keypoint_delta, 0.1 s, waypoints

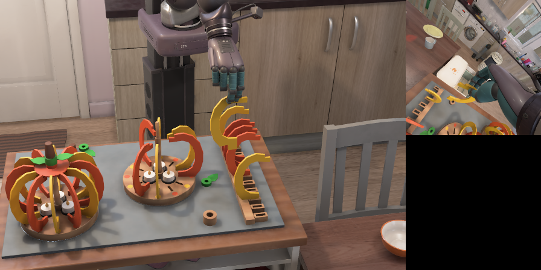R 76 722 1251, 2 99 -10, 26 -10 -96, 2, tips 15 41 124, 21 57 124, 3 58 127, -10 40 66, -22 39 59. Base. Camera 1076, 1 56 83, 100 -1 0

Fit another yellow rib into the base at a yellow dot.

R441481515501499497499500506t500510496i499496499m500498499r500500500l500500500 B499500500
